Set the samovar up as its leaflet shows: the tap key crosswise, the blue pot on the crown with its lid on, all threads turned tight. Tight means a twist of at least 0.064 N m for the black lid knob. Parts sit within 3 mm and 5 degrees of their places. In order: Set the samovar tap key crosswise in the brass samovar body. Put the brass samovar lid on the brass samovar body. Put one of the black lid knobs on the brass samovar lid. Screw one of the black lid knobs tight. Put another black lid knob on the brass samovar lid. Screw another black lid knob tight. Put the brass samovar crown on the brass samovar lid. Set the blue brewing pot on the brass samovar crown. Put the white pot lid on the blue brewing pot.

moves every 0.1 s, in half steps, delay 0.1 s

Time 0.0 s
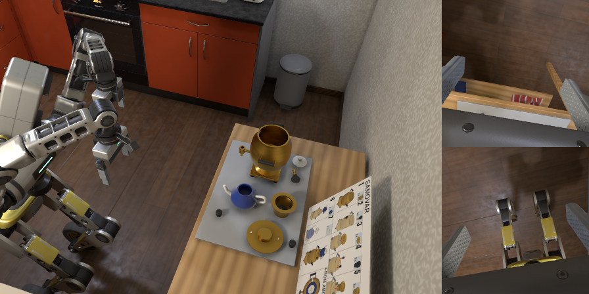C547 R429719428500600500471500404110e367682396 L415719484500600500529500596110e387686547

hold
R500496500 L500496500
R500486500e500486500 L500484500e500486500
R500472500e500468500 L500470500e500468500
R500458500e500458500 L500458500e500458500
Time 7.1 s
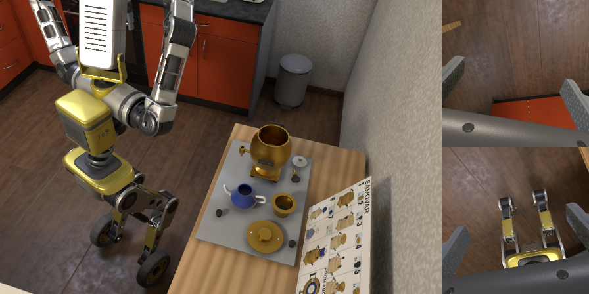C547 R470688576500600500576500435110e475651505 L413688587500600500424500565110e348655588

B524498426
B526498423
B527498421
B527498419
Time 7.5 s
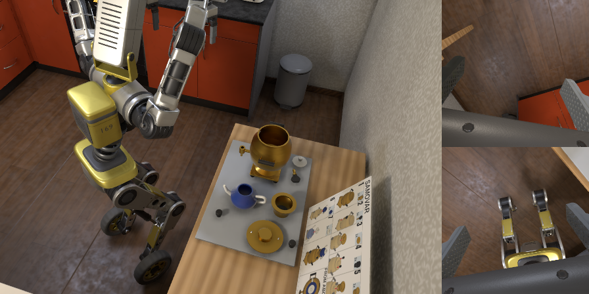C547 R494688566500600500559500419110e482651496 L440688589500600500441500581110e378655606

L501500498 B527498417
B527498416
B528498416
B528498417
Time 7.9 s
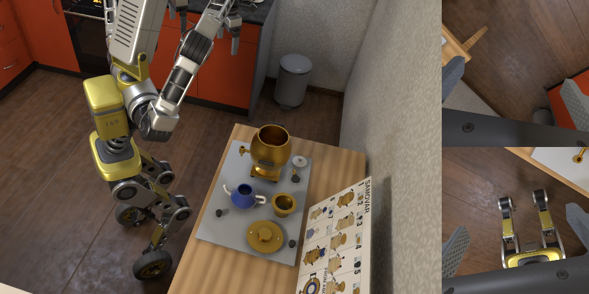C547 R516688549500600500536500407110e487651484 L470688585500600500464500593110e414655617

B527498418
B527498419
B526498421
B525498423
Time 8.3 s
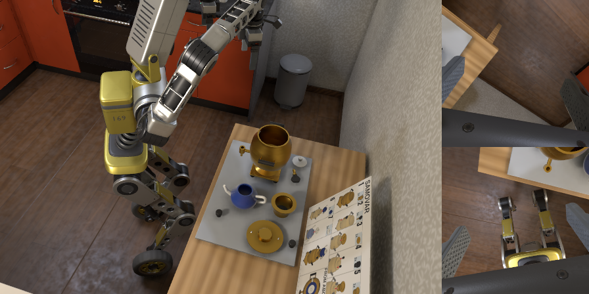C547 R533688527500600500512500401110e489651471 L498688573500600500488500599110e451655618

B524498426
B523499430
B522499435
B521499439
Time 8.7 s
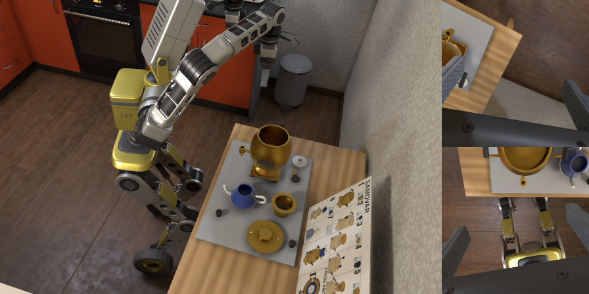C547 R543688505500600500490500401110e488651460 L519688558500600500510500599110e482655612

R500500500 B519499443
B517499449
B515499455
B513500460
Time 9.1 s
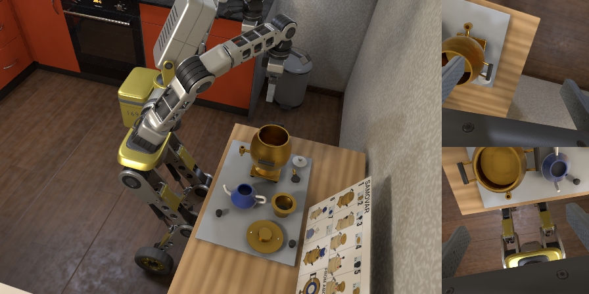C547 R547688487500600500473500404110e486651452 L532688543500600500527500596110e504655604

L499500502 B511500466
B509500473
R499500502 B507500480
B504500486
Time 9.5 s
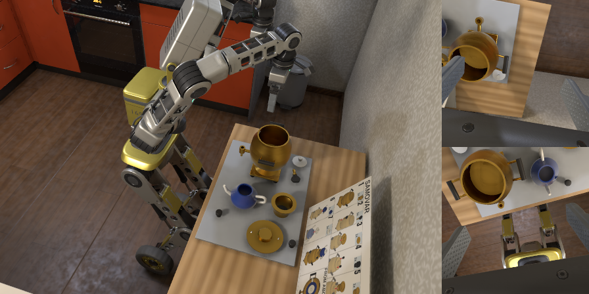C547 R549688476500600500464500407110e484651449 L539688534500600500536500593110e515655598

R501500503 L499500502 B502500493
hold
hold
hold
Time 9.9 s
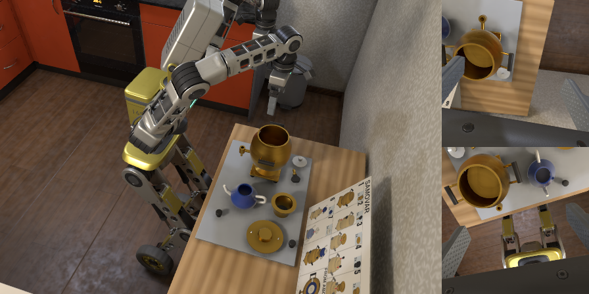C547 R549688475500600500462500407110e484651448 L540688532500600500538500593110e517656597

hold
hold
L502500501500498500500
L502496504498494499500
L504492509495490497500
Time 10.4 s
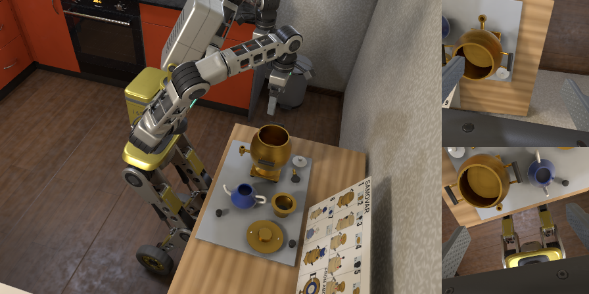C547 R549688475500600500462500407110e484651448 L540688533500600499536500593110e516656597

L508490514492484497500
L509490520490478496500
L511486523489474495500
L514484527486470496500
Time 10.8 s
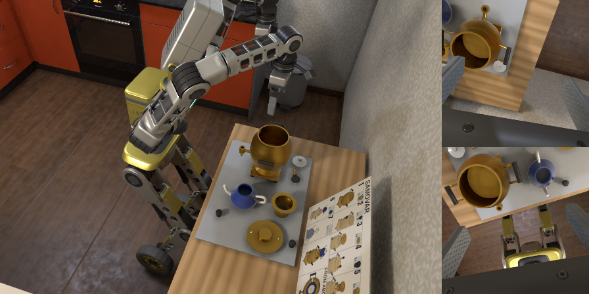C547 R549688475500600500462500407110e484651448 L542685537504600493521506598110e514658602

L515482533483466497500
L515480537480462497500e473520540
L515480540478458498500
L515480544474454500500
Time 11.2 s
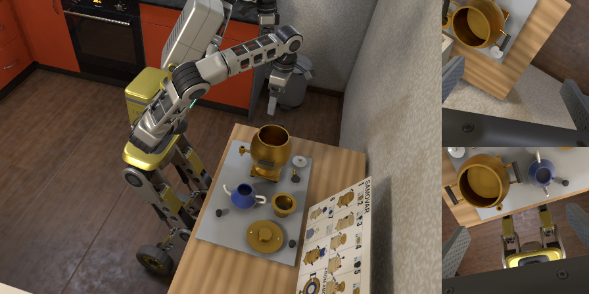C547 R549688475500600500462500407110e484651448 L545681544510597480493521597110e509663611

L517482548471452501500
L518482551469450504500e478546547
L516486550465450507500e480548544
L517488548463450510500e485556543
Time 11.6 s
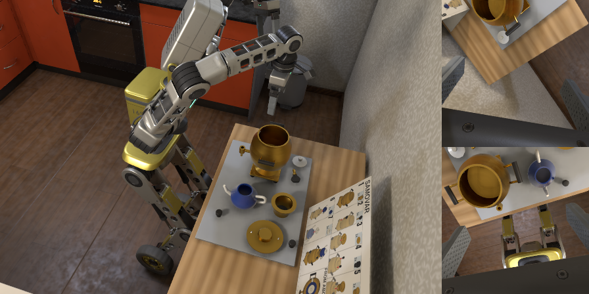C547 R549688475500600500462500407110e484651448 L548677555518591462458542580110e505673621

L518492547460452515500e492562540
L519496545458454519500e498568537
L521498539456456522500e506572532
L520500532455458526500e515572526
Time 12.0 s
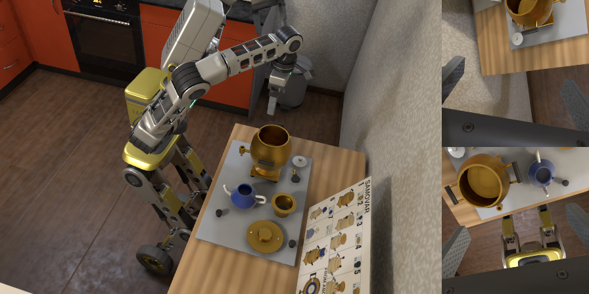C547 R549688475500600500462500407110e484651448 L553676565524577441428555543110e504688629

L523504524456462529500e524572518
L525504513456468534500e531570510
L525502501458472537500
L525500490461476540500
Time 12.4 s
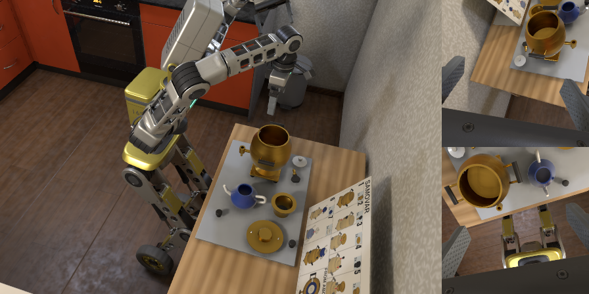C547 R549688475500600500462500407110e484651448 L558677568524560424409542505110e511703632

L524496477462482542500
L522492464466486543500e560544476
Re499498497 L521490452471490543500e564532469
Re501502498 L517486438477494545500e570522459
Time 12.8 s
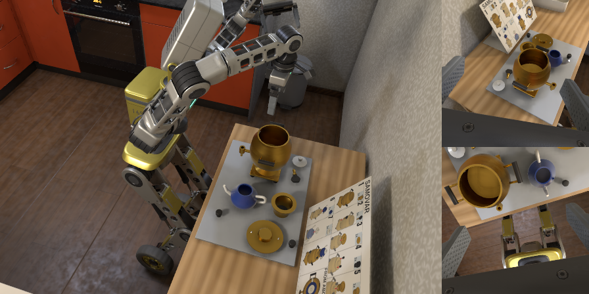C547 R549688475500600500462500407110e484650448 L563675561516545412401510487110e525714627

Re500506500 L514484424484498544500e573508451
Re501504498 L512486413493500545500e571494446
L508496404502502542500e567482438
L513516400515502537500e560476438
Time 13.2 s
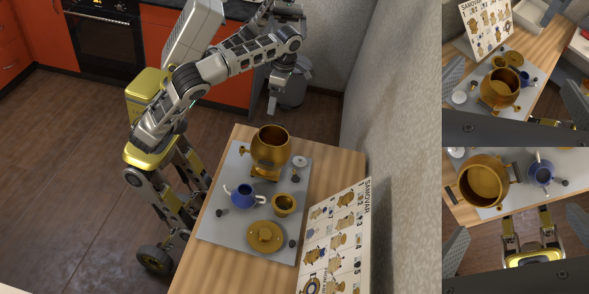C547 R549688475500600500462500407110e484651448 L566673542502543410404476487110e541713615

L519542406523502531500e545474446
Re498498503 L521560414530502523500e538476450
L520568423533502518500e532474452
L514570429535500515500e527470453
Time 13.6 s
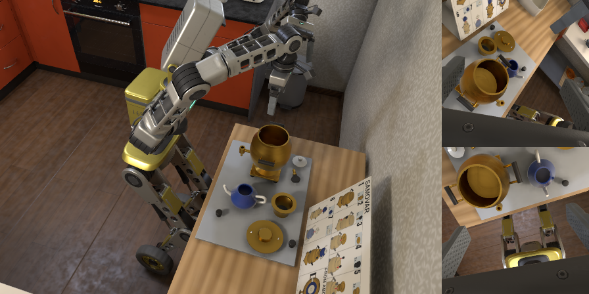C547 R549688475500600500462500407110e484651448 L570684523490561421410461481110e550707603

L511570436538498512500e525474452
L509568444539498510500e522468450
L508566453538496507500e517468454
L507564462538494503500e512472458
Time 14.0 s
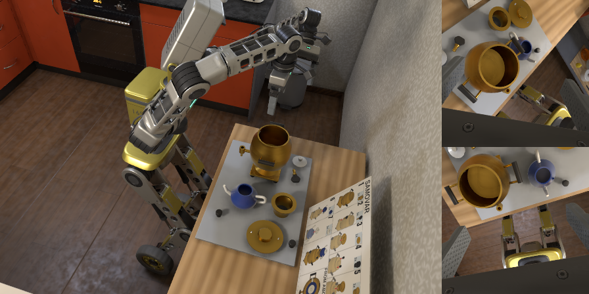C547 R549688475500600500462500407110e484651448 L572700510485580442414461468110e555700593

L507558469536494499500e509468459
L507554478534492498500e506468459
L509550485533492497500e503470464
L511544490531492496500e502472466
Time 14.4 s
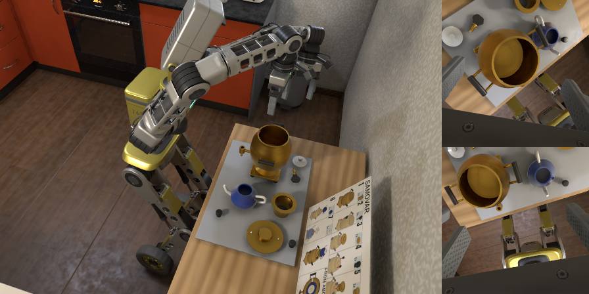C547 R549688475500600500462500407110e484651448 L574712505488593465416472454110e557694584

L512538496529492495500e500474469
L512534500528492494500e498474473
L512528503523492493500e497476475
L511522505521492492500e497480479
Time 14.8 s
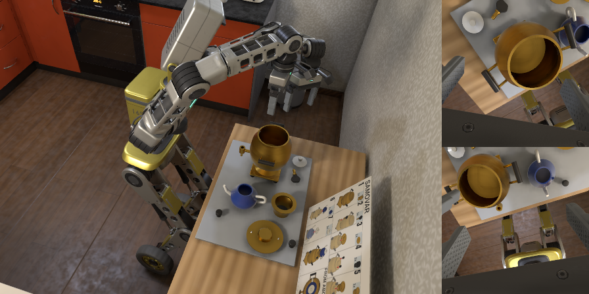C547 R549688475500600500462500407110e484651448 L577719505494598484418486445110e556688578

L511518505519492493500e497482479
L510516504516494493500e496484483
L508512505513496494500e497488486
L507508507509496496500e496488491
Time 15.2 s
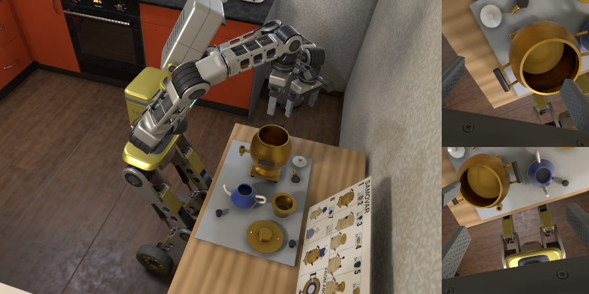C547 R549688475500600500462500407110e484651448 L579723506499600497420497440110e556685574

L504506505507496497500e497492493
L502502501
L500502500503500499500
L500500500
